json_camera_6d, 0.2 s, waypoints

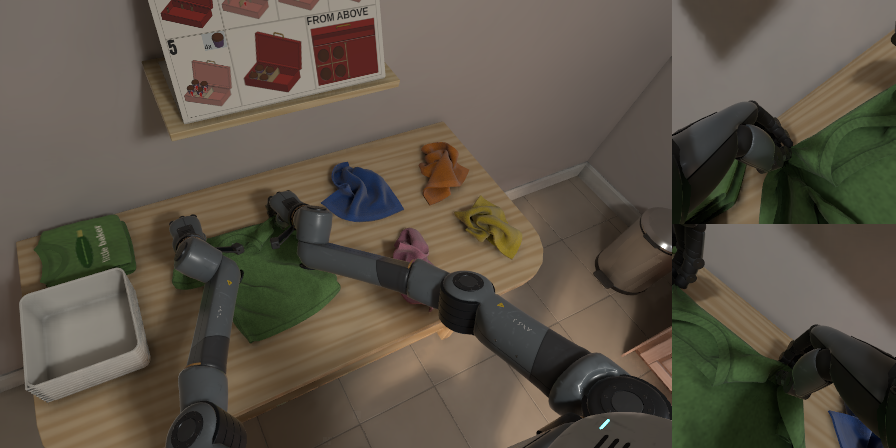R -151 -10 1155, -23 38 90, -45 -86 25, 1, tips 18 44 120, 25 61 125, 6 61 125, -13 54 121. L -344 43 1090, -21 37 91, 41 87 -26, 0, tips 16 -44 121, 24 -57 124, 6 -56 124, -13 -52 121. Base. Camera 1757, 10 -58 -81
{"right": {"position": [-0.151, -0.010, 1.155], "rotation": [-0.863, 0.348, -0.366, -0.452, -0.855, 0.253], "gripper": 0.001, "thumb": [0.018, 0.044, 0.120], "index": [0.025, 0.061, 0.125], "middle": [0.006, 0.061, 0.125], "ring": [-0.013, 0.054, 0.121]}, "left": {"position": [-0.344, 0.043, 1.090], "rotation": [0.886, -0.321, 0.336, 0.414, 0.874, -0.256], "gripper": 0.000, "thumb": [0.016, -0.044, 0.121], "index": [0.024, -0.057, 0.124], "middle": [0.006, -0.056, 0.124], "ring": [-0.013, -0.052, 0.121]}, "base": [0.000, 0.000, 0.000]}

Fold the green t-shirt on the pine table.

{"right": {"position": [-0.154, -0.011, 1.161], "rotation": [-0.864, 0.347, -0.363, -0.449, -0.859, 0.246], "gripper": 0.000, "thumb": [0.021, 0.069, 0.106], "index": [0.023, 0.039, 0.116], "middle": [0.006, 0.050, 0.119], "ring": [-0.013, 0.054, 0.121]}, "left": {"position": [-0.347, 0.042, 1.094], "rotation": [0.885, -0.324, 0.334, 0.414, 0.877, -0.246], "gripper": 0.000, "thumb": [0.022, -0.073, 0.105], "index": [0.022, -0.037, 0.115], "middle": [0.006, -0.046, 0.120], "ring": [-0.013, -0.052, 0.121]}, "base": [0.000, 0.000, 0.000]}
